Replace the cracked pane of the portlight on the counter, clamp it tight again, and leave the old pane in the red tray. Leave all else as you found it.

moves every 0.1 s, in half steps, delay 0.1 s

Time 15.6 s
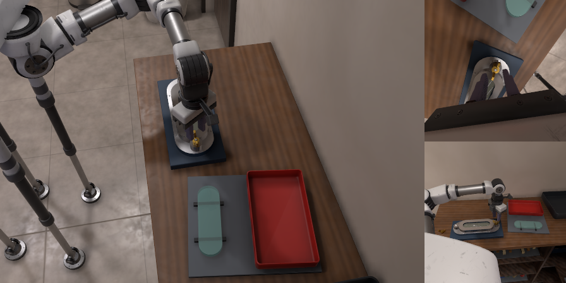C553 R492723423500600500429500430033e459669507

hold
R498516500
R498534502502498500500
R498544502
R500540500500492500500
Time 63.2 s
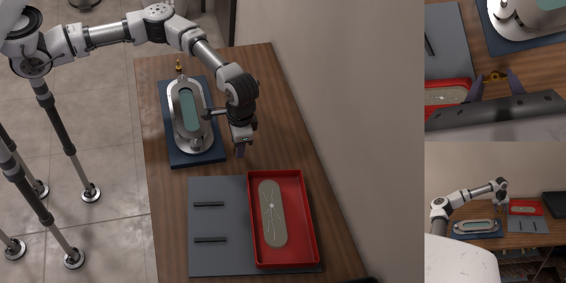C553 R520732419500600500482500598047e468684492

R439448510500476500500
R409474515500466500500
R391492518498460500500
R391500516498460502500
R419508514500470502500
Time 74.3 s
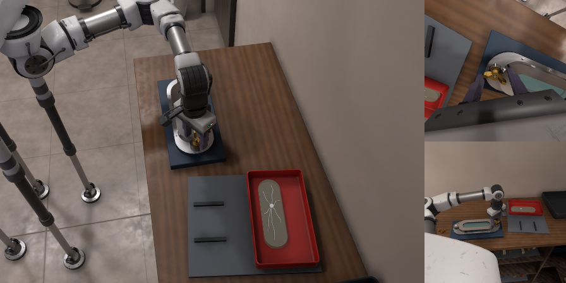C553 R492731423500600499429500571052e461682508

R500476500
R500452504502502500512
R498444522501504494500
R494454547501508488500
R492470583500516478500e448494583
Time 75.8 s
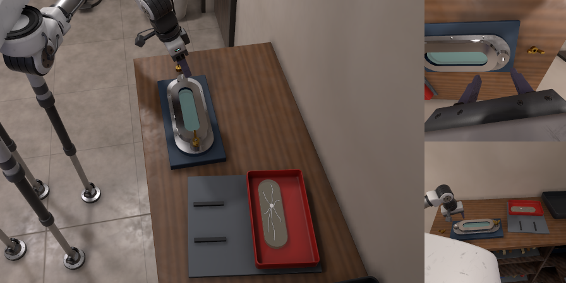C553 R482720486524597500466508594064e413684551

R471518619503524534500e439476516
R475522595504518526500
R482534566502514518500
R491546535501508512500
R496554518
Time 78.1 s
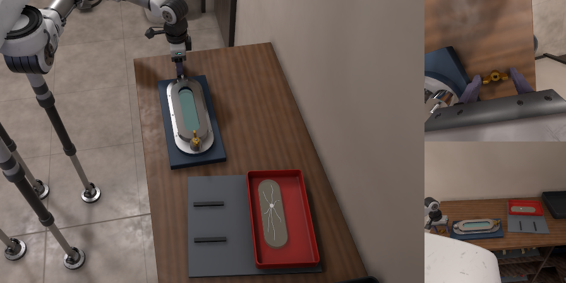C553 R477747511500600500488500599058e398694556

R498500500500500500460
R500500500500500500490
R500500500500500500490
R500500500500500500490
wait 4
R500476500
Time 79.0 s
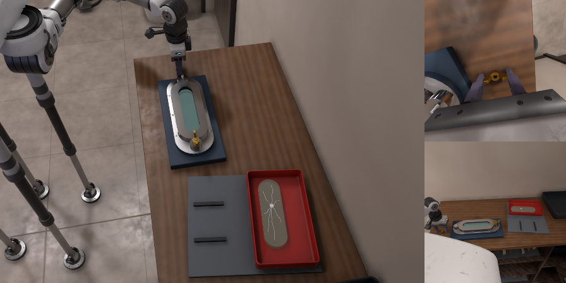C553 R477747511500600500488500599047e398694556

R500450500
R500424500
R502410498
R503408492500496502500
R504420480500490502500e513424491
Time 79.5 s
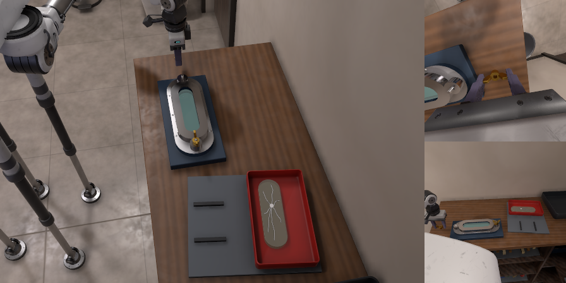C553 R477733511500600500488500599047e399686556

R509444451500476500500e525426486
R513466424500462500500
R515486404500452500500
R517498404500450500500
R511508429500462500500
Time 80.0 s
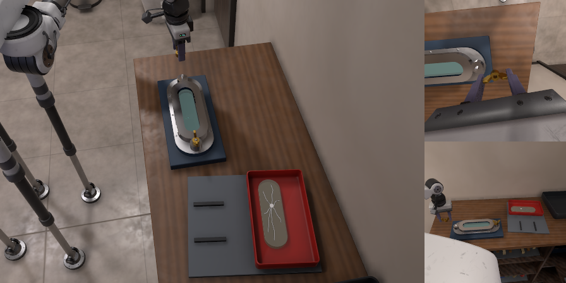C553 R479720497499600500464500593047e408672551

R506514459498478498500
R502512484
R502506496500498500500
R500500500
hold
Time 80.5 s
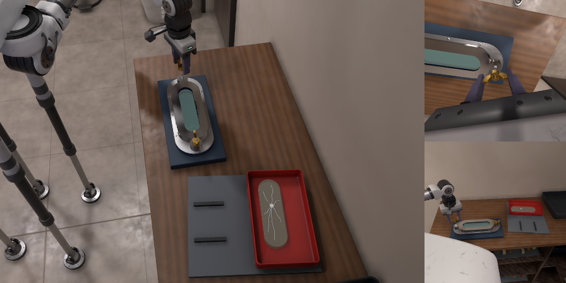C553 R481722487500600500447500585047e415670548

hold
R502518500
R502534500498500500500
R502538500
R500530502
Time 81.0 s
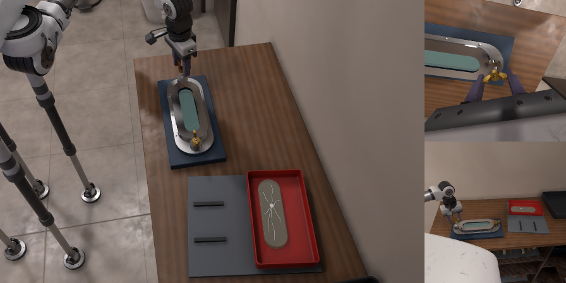C553 R481725487500600500447500585047e416671548

R500524500
R500520500
R500512500
hold
hold
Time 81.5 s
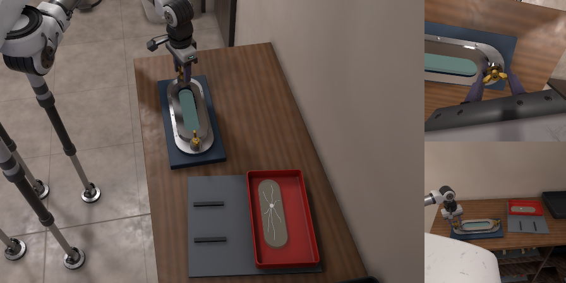C553 R481731487500600500447500585047e416674549

R500504500500530498500
R500504500500562498500
R500504500500578500500
R500502500500574500500
R500498500500548500500
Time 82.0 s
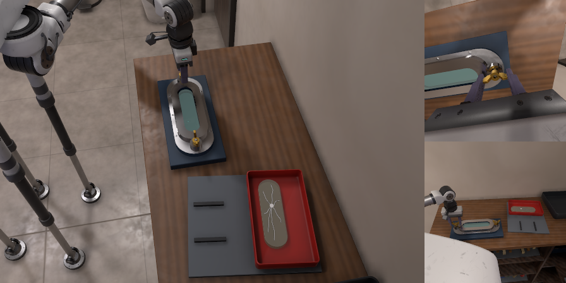C553 R481731487500600500484500599047e416676549

R500494500500522500500
hold
hold
R500494500500500500515
hold
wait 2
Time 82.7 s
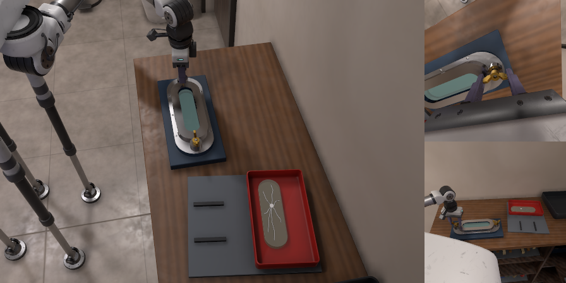C553 R481731487500600500500500600047e416677549

hold
R500500500
R496500500
R482494496
R469490489
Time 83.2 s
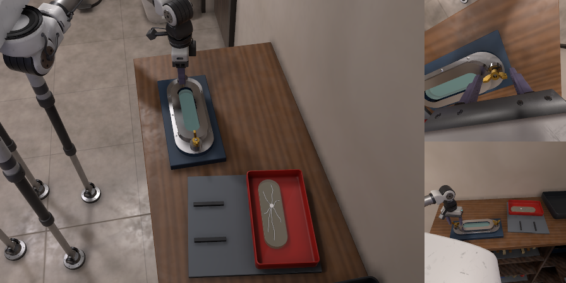C553 R481730487500600500500500600062e416677549

R476490478
R497494472500498500500
R529496483500490500500
R550500499500482500500
R562500492500478500500
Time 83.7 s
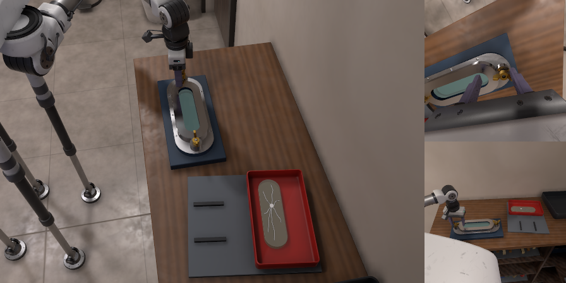C553 R480728482500600500495500600062e418675548

R556500471500478500500
R527500449500478498500
R493500444500478498500
R460500462500478500500
R447500487500478500500
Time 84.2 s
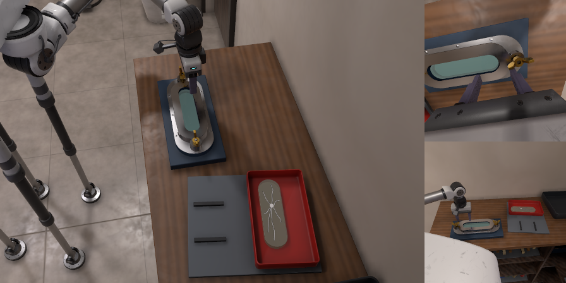C553 R487728474500600500476500597062e428673542

R450500521498478500500
R466500547498478500500
R500502560500476500500
R532502557500476502500
R558502539500476502500
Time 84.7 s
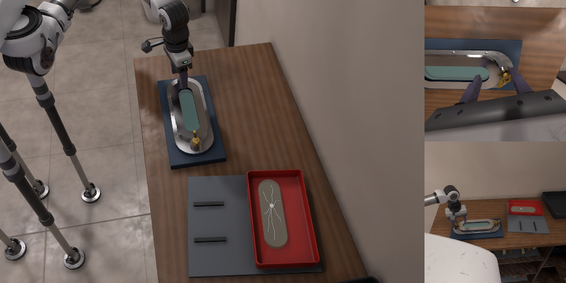C553 R479728480501600499459501591061e419673547

R569500512502478500500
R558500476502478498500
R534500451500478498500
R499500446500478500500
R470500455500478500500
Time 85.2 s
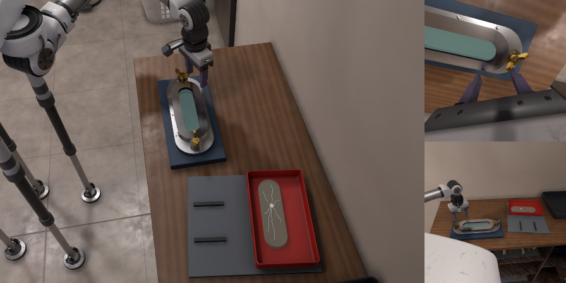C553 R492728480500600500441500581062e427672543

R450500481500478500500
R445500509500478500500
R462500542498478500500
R488500561498478500500
R520502564500476502500
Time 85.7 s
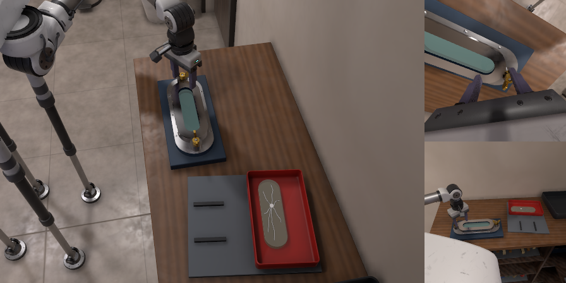C553 R482728479501600499425501567061e422670545

R545502552502476502500
R562502520502478500500
R561500488500478500500
R538500460500478500500
R511500447500478498500
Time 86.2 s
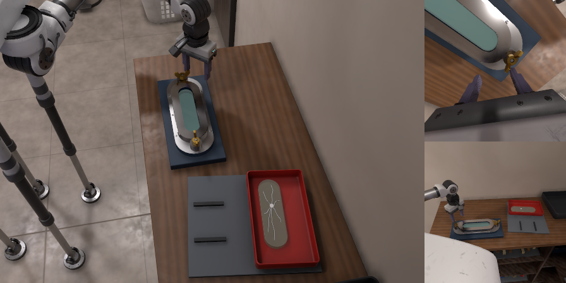C553 R494729486499600499413500550062e424670544

R477500450500478498500
R453500468500478498500
R444500505500478500500
R451500539500478500500
R476500561498476502500
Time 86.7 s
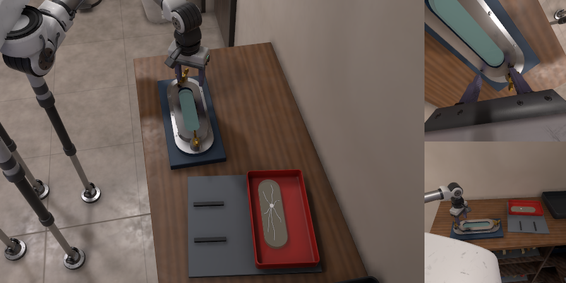C553 R486729479501600500405501532061e424668543

R504500568500476502500
R537502557500478502500
R558502535500478500500
R556500499500478500500
R543500468502478498500
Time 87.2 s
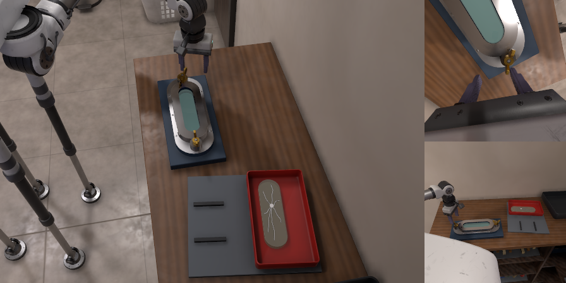C553 R492729491500600499401500512062e419668546

R517500446502478498500
R489500445500478498500
R459500468498478500500
R443500497500478500500
R449500531500476500500
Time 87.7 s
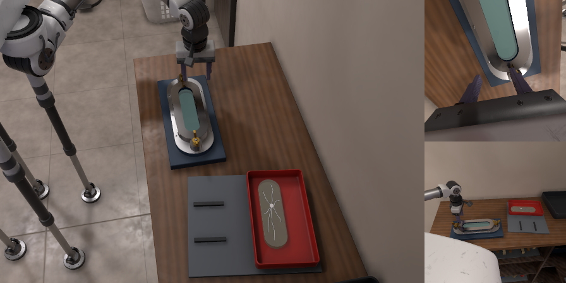C553 R491729482500600500400500493061e425666542

R460502546500478500500
R467510531
R470516505500496502471
R481514490
hold
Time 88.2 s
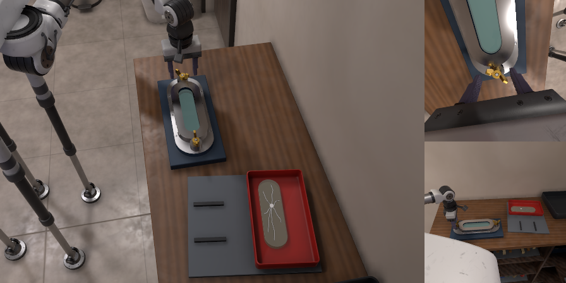C553 R481731487500600500402500480060e414665547

hold
hold
hold
R500500500500506500500
R500500500500536500500
R500500500500570500500
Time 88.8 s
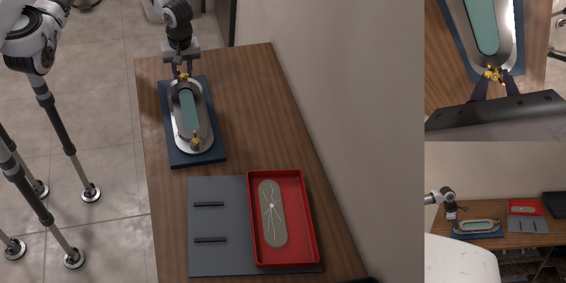C553 R481732487500600500402500482033e414666547

R500500500500588500500
R500500500500592500500
R500500500500592500500
R500500500500586500500
R500500500500558500500
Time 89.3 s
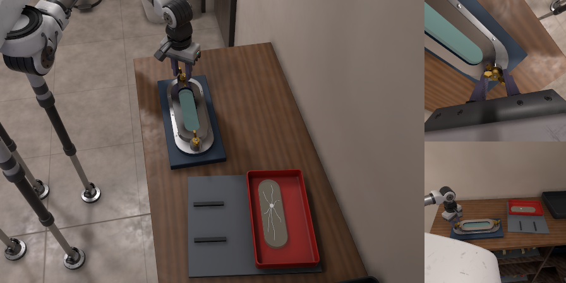C553 R481731487500600500414500550034e415671549

hold
hold
hold
R500500500500504500518
hold
hold
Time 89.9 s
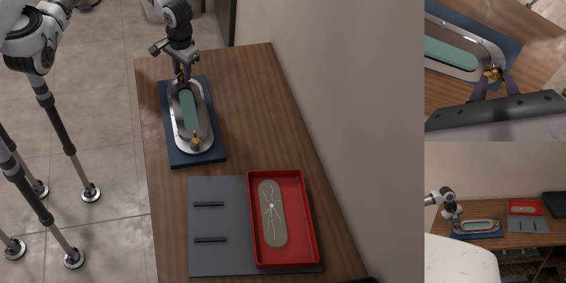C553 R481731487500600500428500569034e415672549

hold
hold
hold
hold
hold
R500478500
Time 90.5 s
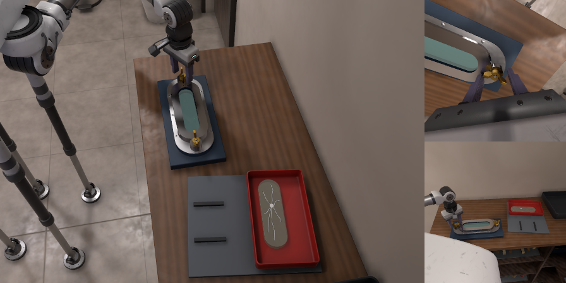C553 R481731487500600500429500570052e415672549

R500454500500500498540
R492430499501500492540
R482416498504500482540
R467410495507500469540
R457414492506500459540
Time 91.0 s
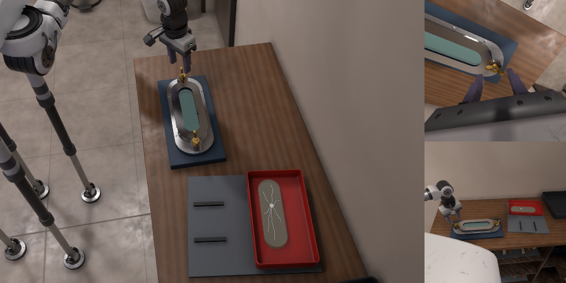C553 R479719487506600501429504570053e411666549

R459432492505500463540
R471454495504500474528
R488478497503500488500
hold
R500498500
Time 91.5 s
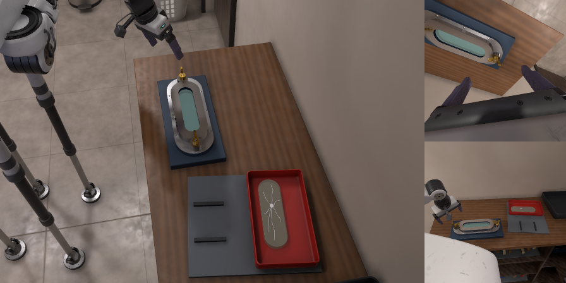C553 R471704485532595505432519571110e396661551

R500500500
hold
hold
hold
hold
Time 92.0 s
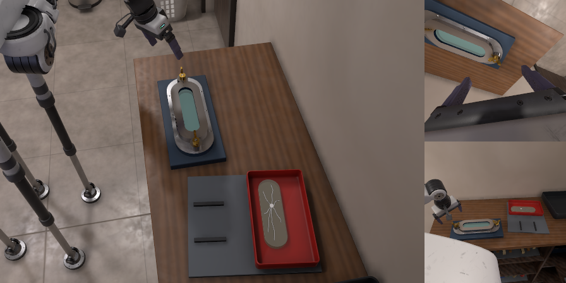C553 R471704485532595505432519571110e396661551

hold
hold
hold
hold
hold
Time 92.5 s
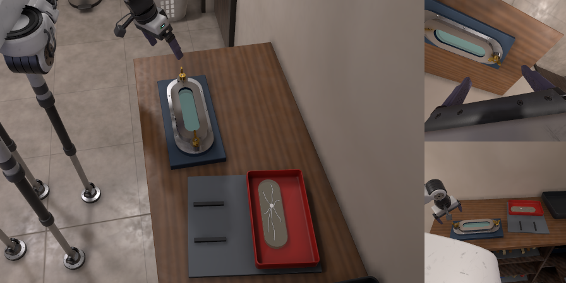C553 R471704485532595505432519571110e396661551

done
